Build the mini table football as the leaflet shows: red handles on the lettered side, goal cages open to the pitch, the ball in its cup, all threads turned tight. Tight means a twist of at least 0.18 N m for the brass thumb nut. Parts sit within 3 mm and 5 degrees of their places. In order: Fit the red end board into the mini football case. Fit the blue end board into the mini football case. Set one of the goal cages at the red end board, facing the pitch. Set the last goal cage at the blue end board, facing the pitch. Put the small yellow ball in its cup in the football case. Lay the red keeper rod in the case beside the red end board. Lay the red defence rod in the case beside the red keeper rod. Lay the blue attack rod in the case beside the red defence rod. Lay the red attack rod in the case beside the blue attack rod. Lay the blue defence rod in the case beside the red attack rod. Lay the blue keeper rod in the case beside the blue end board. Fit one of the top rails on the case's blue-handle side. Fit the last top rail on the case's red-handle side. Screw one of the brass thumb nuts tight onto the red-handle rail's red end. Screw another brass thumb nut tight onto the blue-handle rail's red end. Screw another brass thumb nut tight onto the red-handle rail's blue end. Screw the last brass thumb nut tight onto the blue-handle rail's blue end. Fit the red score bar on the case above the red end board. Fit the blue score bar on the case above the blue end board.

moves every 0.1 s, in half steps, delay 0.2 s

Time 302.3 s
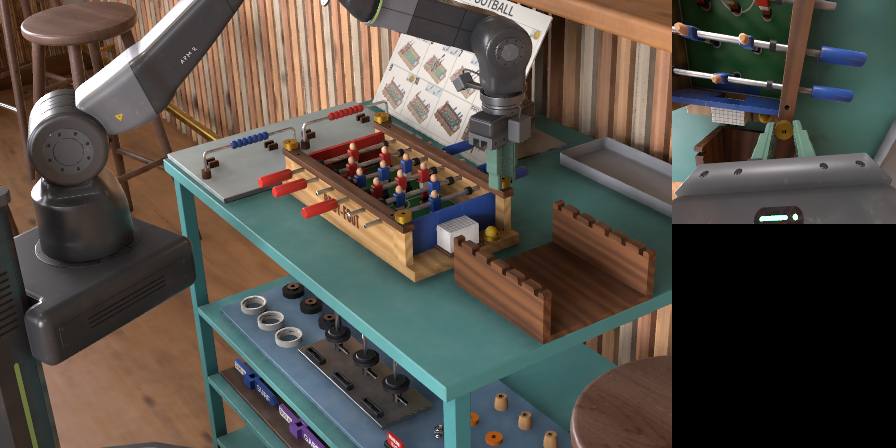C528 R557705659500600500584500555025e476600657

R497498500502606499500
R497498500502606499500
R497498500500606500500
R497498500500604500500
R497498500500604500500
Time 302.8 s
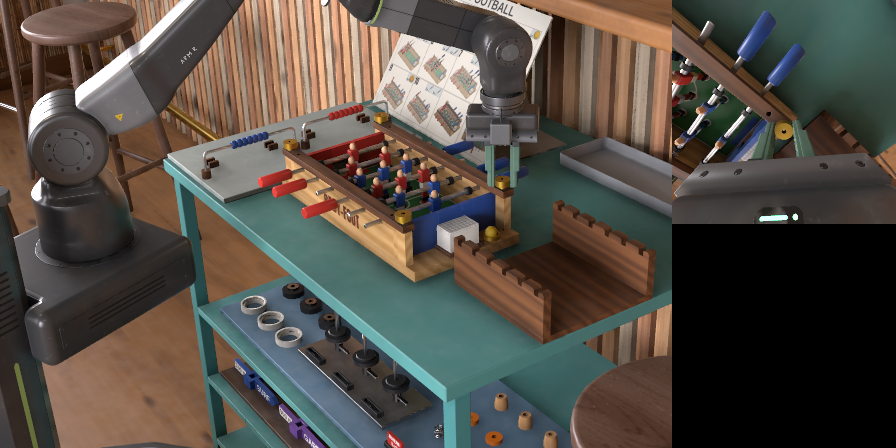C528 R558705659500600500596500471025e476600657

R496498501500606500500
R496498501500606500500
R496498501500604500500
R496498501500598500500
R496498501500562500500
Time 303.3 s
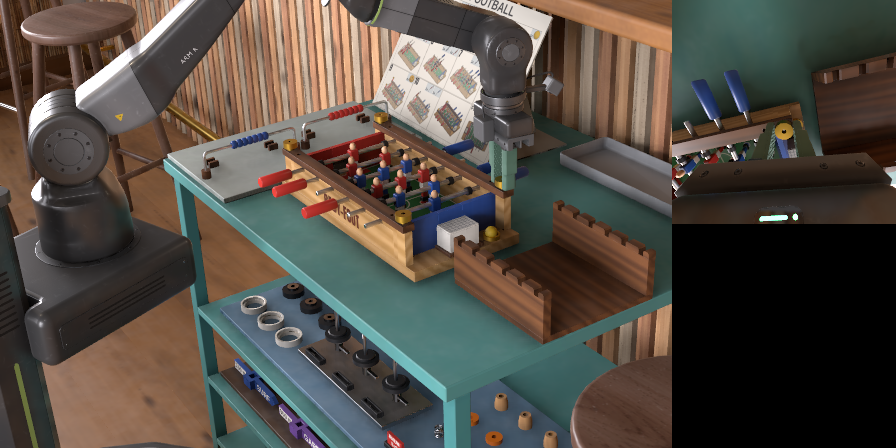C528 R558705658500600500529500404025e476600657

R496498501500522500500
hold
hold
R496498501500542500500
R496498501502582499500
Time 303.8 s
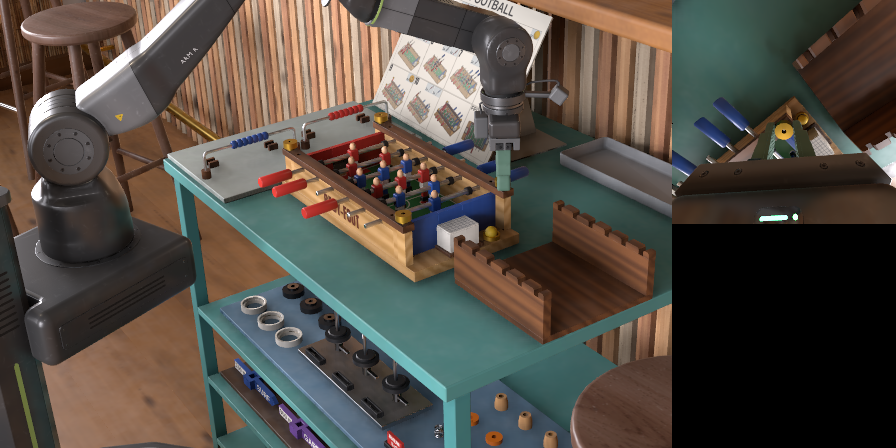C528 R558705658500600500492500400025e476600657

R496498501502598499500
R496498501501600502500
R496498501503600500500
R497498502502600499500
R497498502500600500500
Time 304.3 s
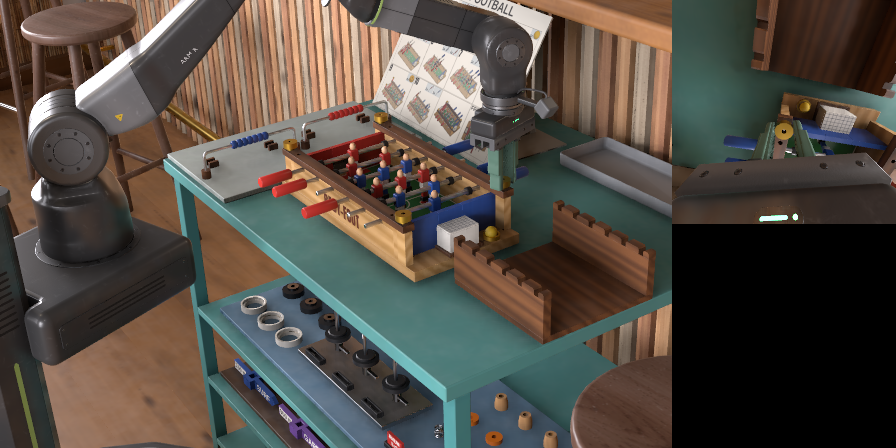C528 R558705658500600500425500433025e477600657

R497498502500600500500
R497498502502602499500
R497498500502598499500
R496498498500572500500
R497498500500484500500
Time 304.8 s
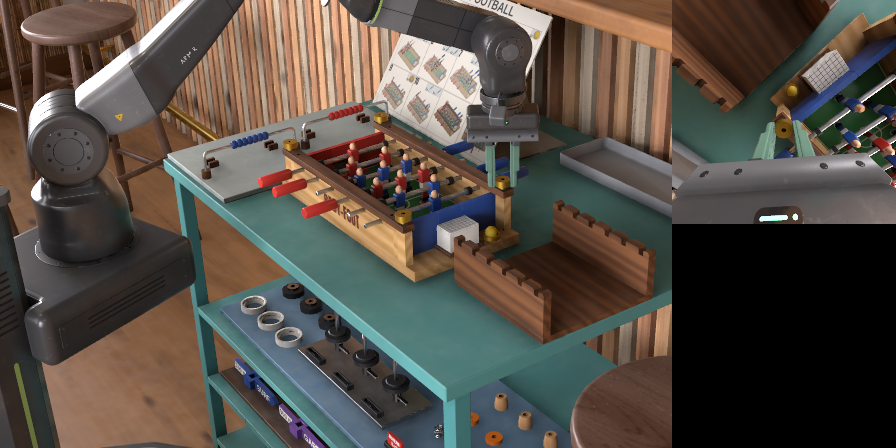C528 R558705659501600500404500528023e476600657

hold
hold
hold
hold
R497498500500538500500
R497498500500570500513
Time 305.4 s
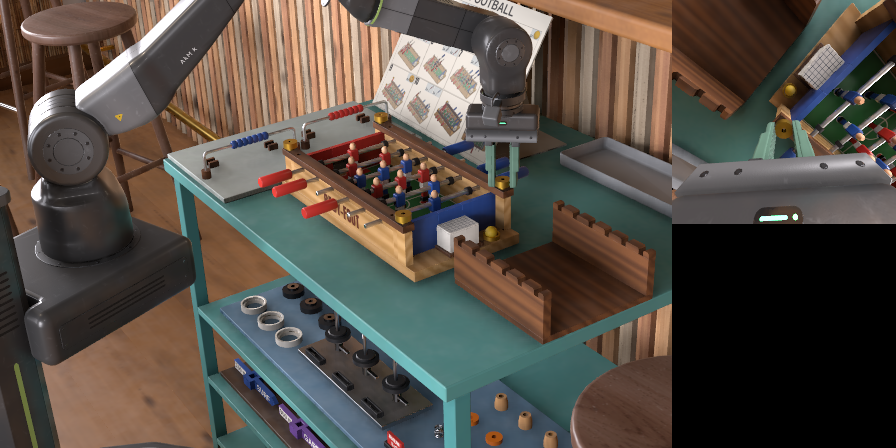C528 R558705659500600500402500522023e477600657

R497498500500556500500
hold
hold
R498496501
R498486501
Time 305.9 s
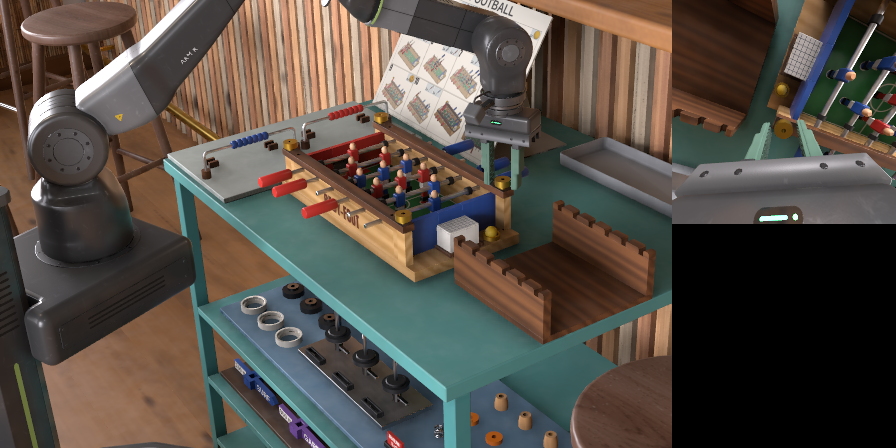C528 R557705659500600500415500553036e477600657

R497476500500500500494
R497474500
R497478502
R490486514500492497500
R481494528499480498500
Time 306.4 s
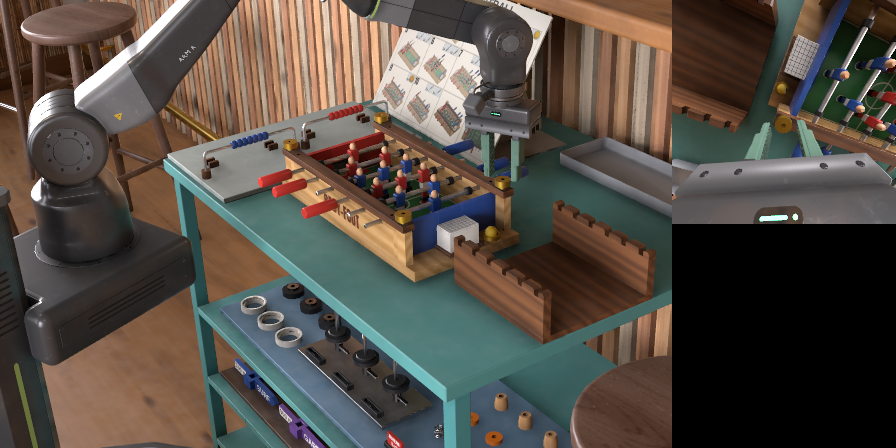C528 R558700659500600500415500553032e475598657

R465498554500462500500
R452500578500446500500
R442498592500436500500
R439496598500432500500
R438498600500430500500
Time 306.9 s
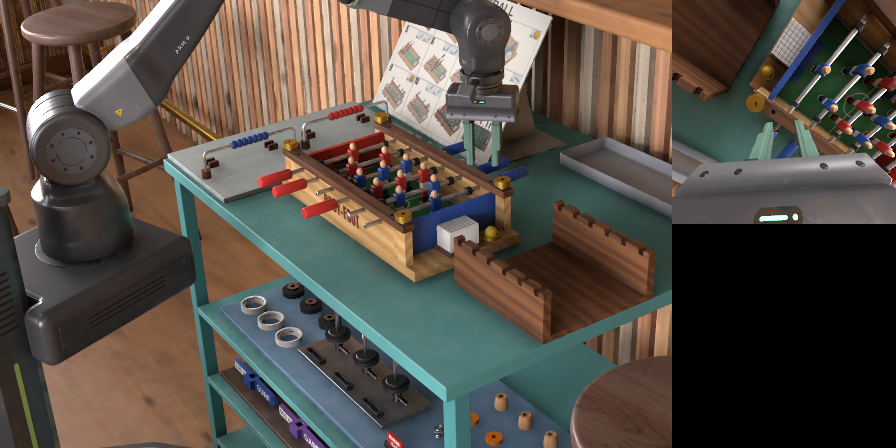C528 R548700675501600500401501517030e469593665

R438498600500430500500
R439498601500430500500
R441498600500430500500
R439498598500430500500
R438498600500430500500
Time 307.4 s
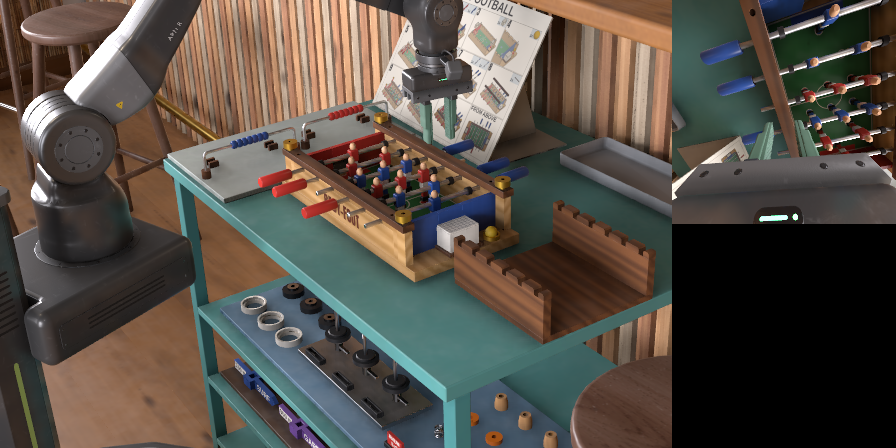C528 R532700702501600500412501453030e458589678

R439498601500430500500
R439500601500430500500
R439500598501432502500
R439498598501432502500
R439498598500430500500
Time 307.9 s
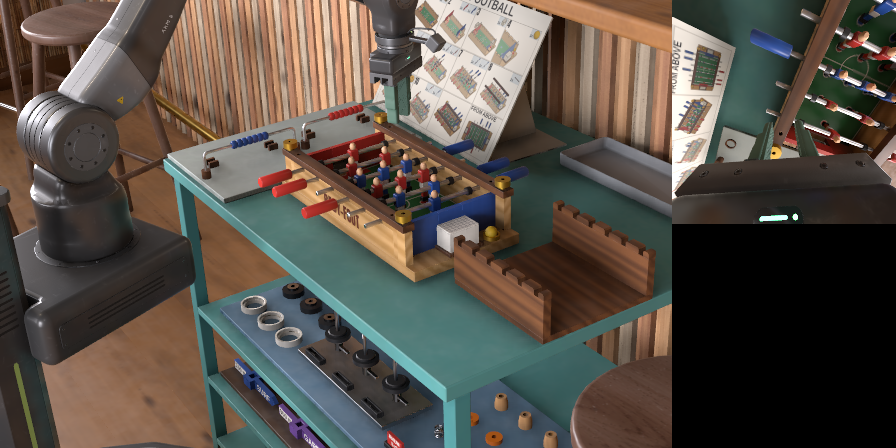C528 R517700727501600500453500412030e451589688

R438498600500430500500
R441498600500430500500
R441500597500432500500
R444506591500436500500
R453514579500444500500
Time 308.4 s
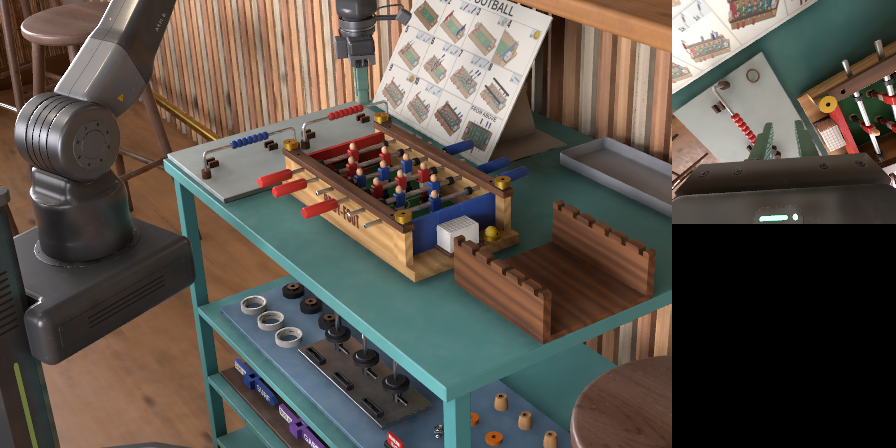C528 R501700754501600500516500401030e442592701

R467530555501462502500
R482540530501478502500
R492536510
R497522502
R499510498502500499500
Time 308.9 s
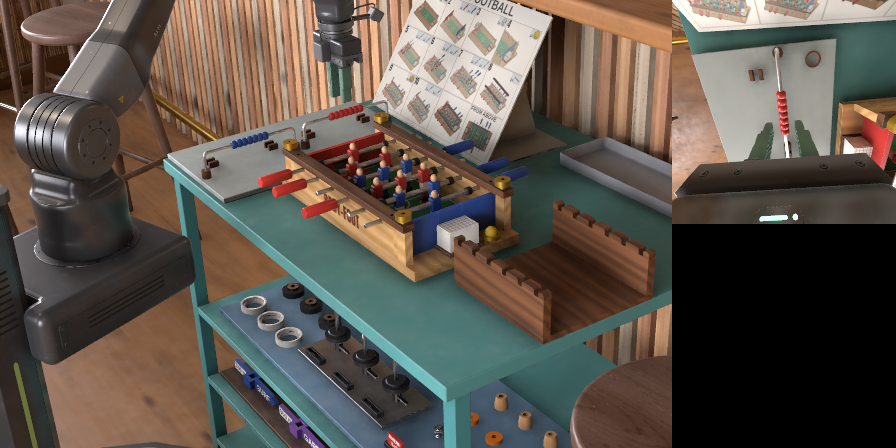C528 R492707769500600500552500414030e437599711

hold
R500498497500500500500
hold
hold
hold
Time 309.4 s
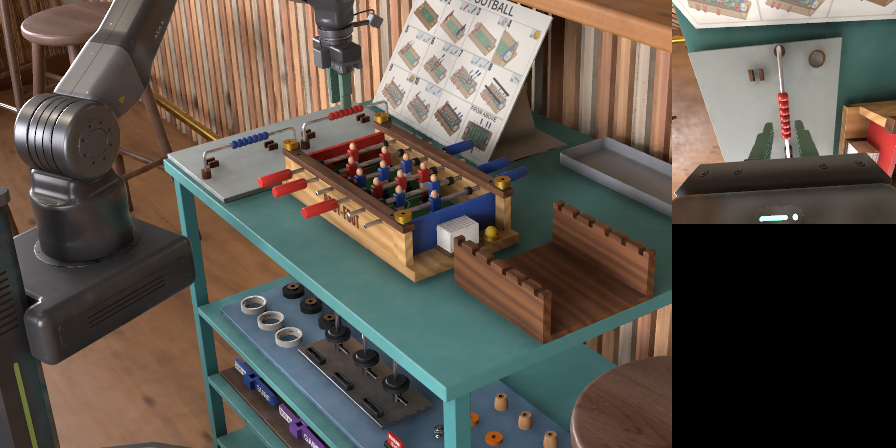C528 R492709769500600500552500415030e437601713

hold
hold
R500498497
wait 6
R502506499
R504514499
R504524499
R502528499
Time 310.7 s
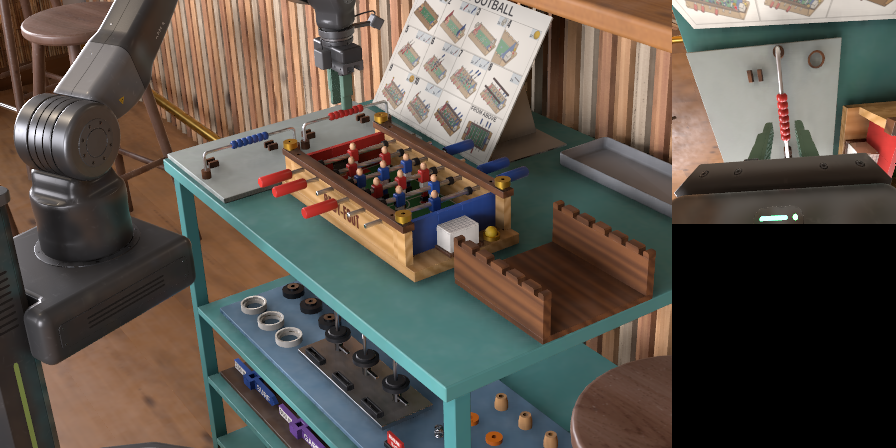C528 R492711769500600500552500415030e438602713

R499524498
R499514498
hold
hold
R499500498500500500470
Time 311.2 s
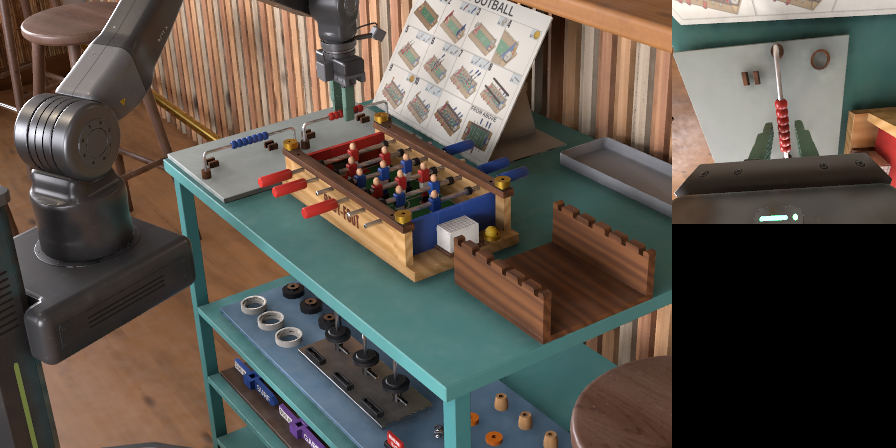C528 R493716769500600500552500415030e439605715

hold
hold
hold
hold
hold
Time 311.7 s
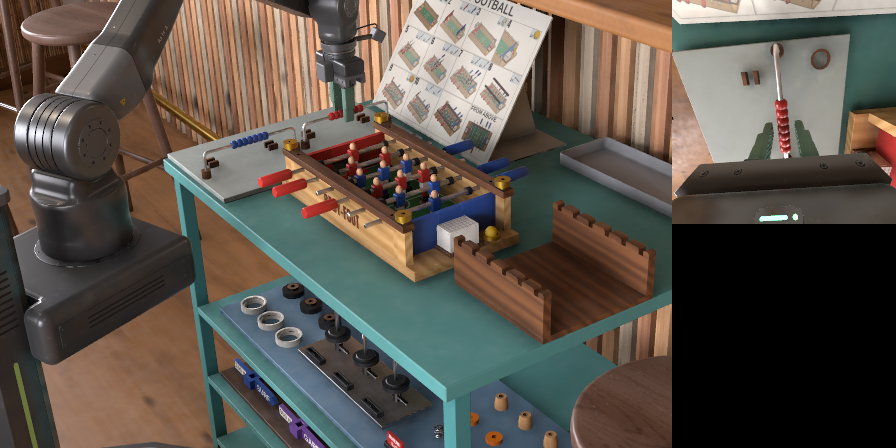C528 R493716769500600500552500415024e439605715

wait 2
R499488498
R499472498
R499446496
R500426493
R498412472
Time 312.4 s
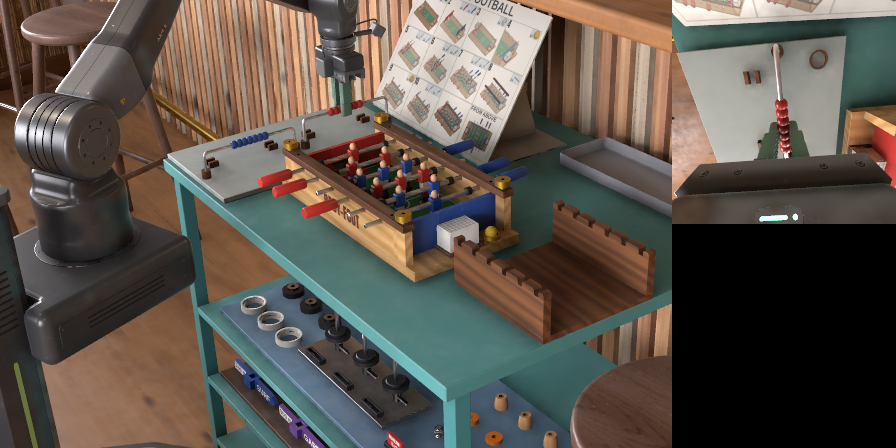C528 R493713769500600500552500415014e439604714

R499412450
R500426417
R499448393
R500470381
R498488379
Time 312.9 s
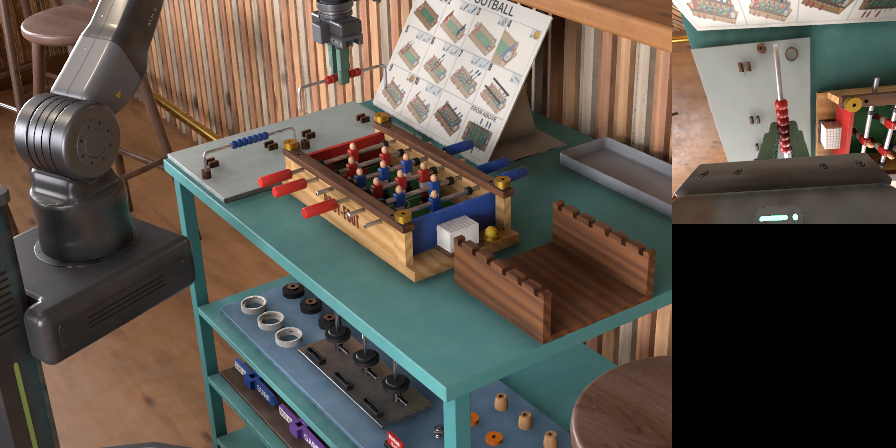C528 R493691753500600500552500415014e434585698

R500498381
R499500384
R498498399
R498500421
R500508454
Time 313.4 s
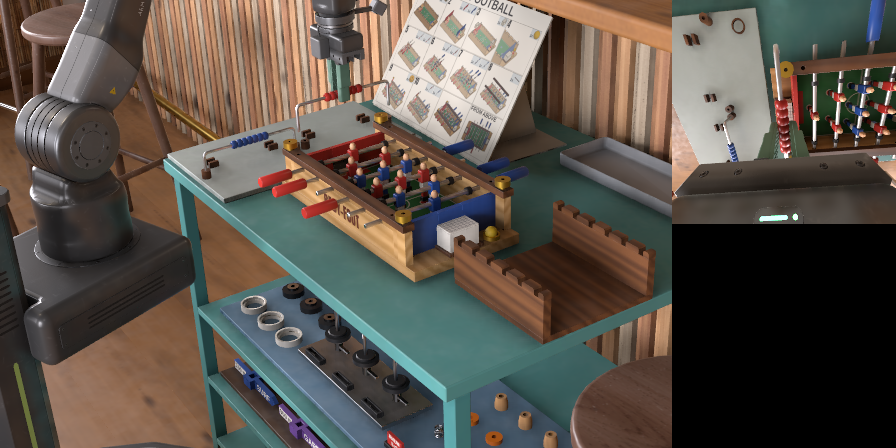C528 R493690724500600500552500415014e433575684

R499516481
R498520494
R499518498499500498500
R499510498
hold
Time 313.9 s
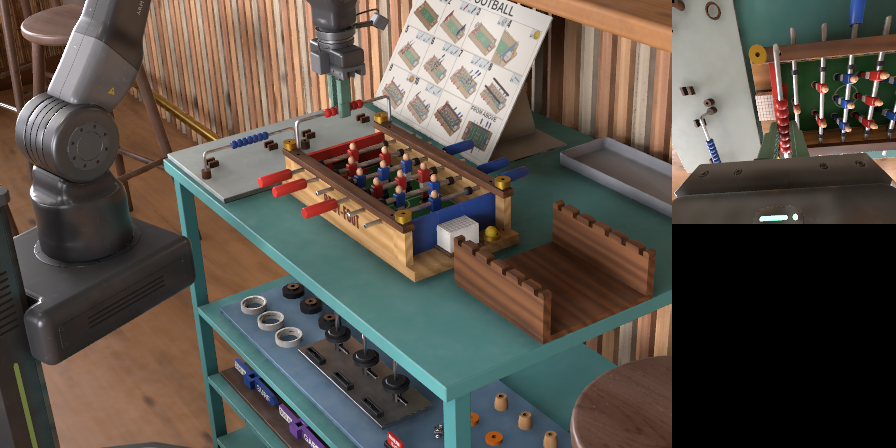C528 R493693716500600500552500415014e433573680

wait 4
R497500500
R499504498
R499506498
R499504498501500502500
R499504498
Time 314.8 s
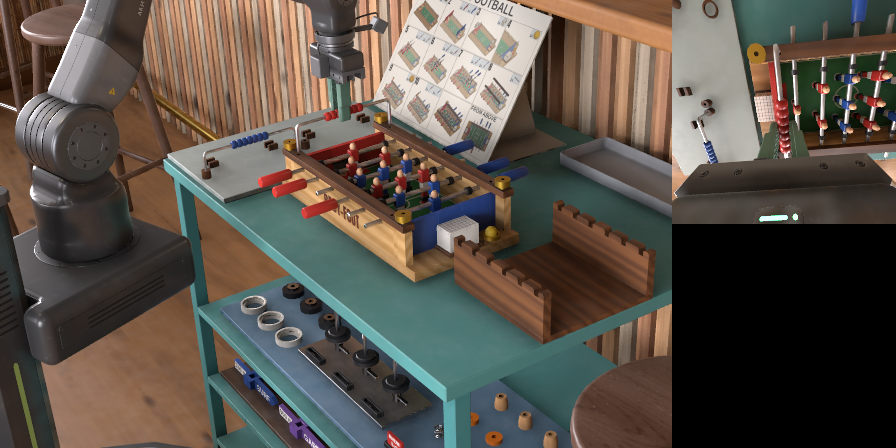C528 R493695716501600499552499415014e434574681

R499504498
R497504500
R497504500
R497504500
R499504498500496500500
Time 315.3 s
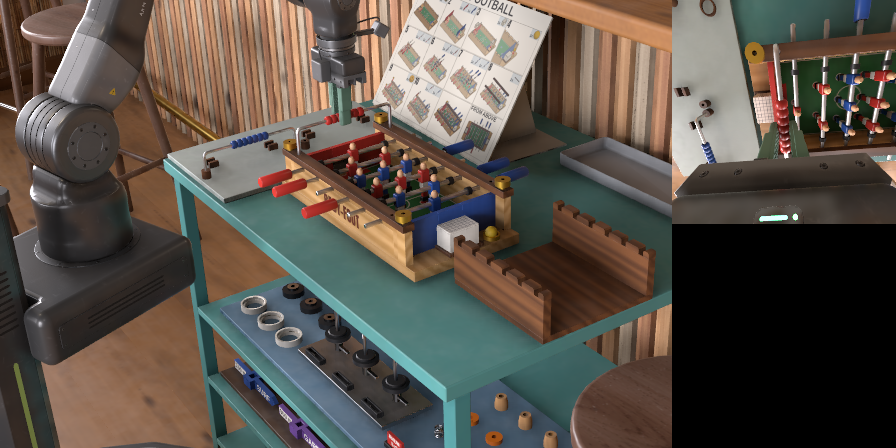C528 R493697716500600500552500415014e435575681

R499504498
R497504500500496500500
R497506500
R497506500
hold
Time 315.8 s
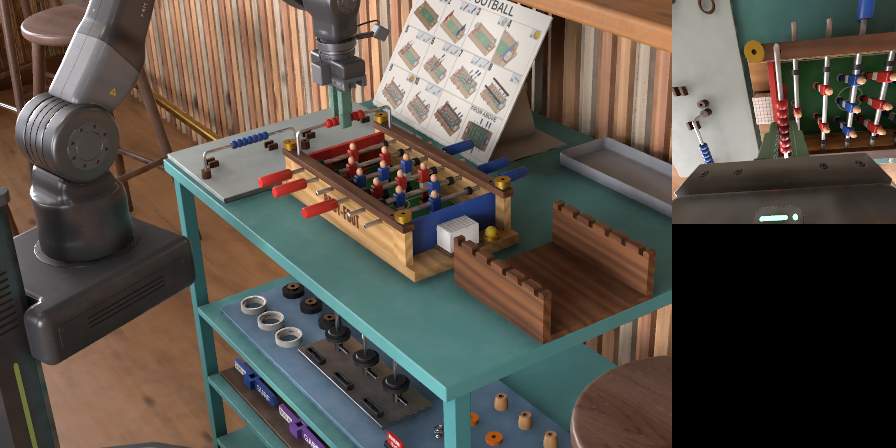C528 R493698716500600499553499415014e435575682

hold
R499500498500498500512
hold
hold
hold
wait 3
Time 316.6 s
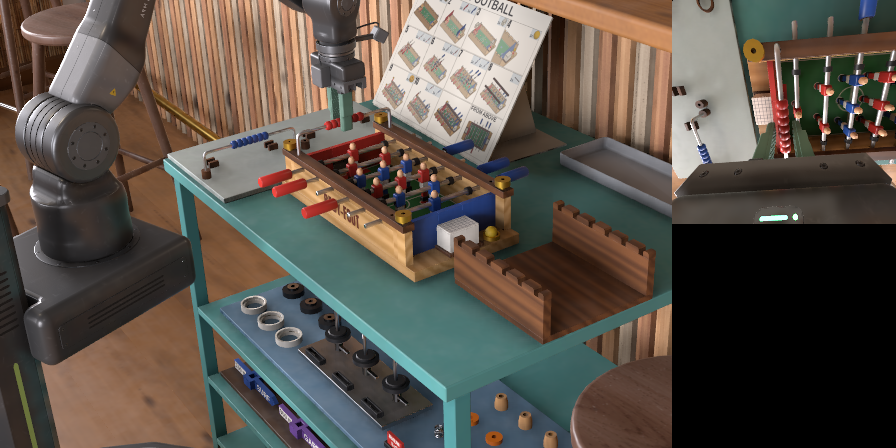C528 R493699715500600499553499415027e436575682

R498488501
R498478501
R499468498
R498464497500500500503
R497474500
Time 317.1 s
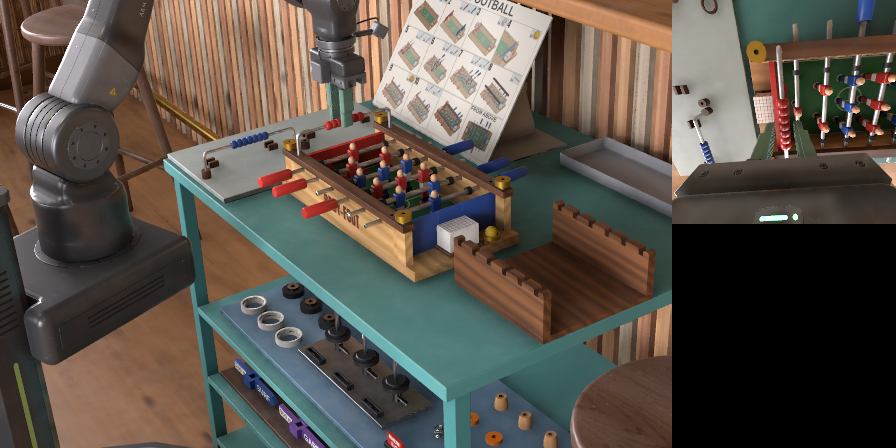C528 R493696716500600499554499416026e435575681

R492490503
R479496512
R459498521
R434498534500502500500
R414500545
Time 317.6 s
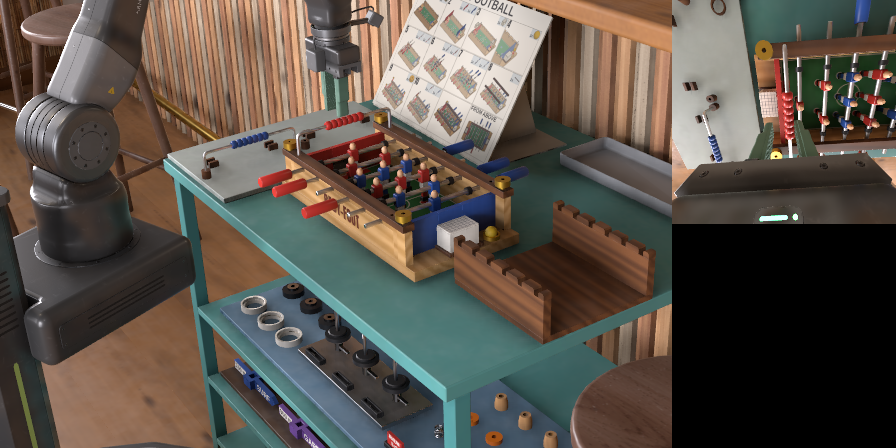C528 R490692717500600499554499416029e432572680

R405500552
R401500554
R401508554503502500500
R403520553
R411538547
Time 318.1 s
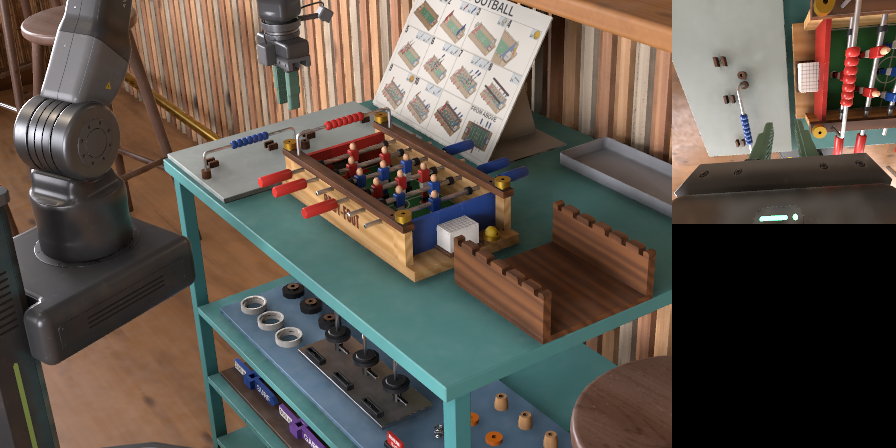C528 R466692731500600499553499415029e420570683

R424552541
R448558527
R471554515
R491538504
R497522500
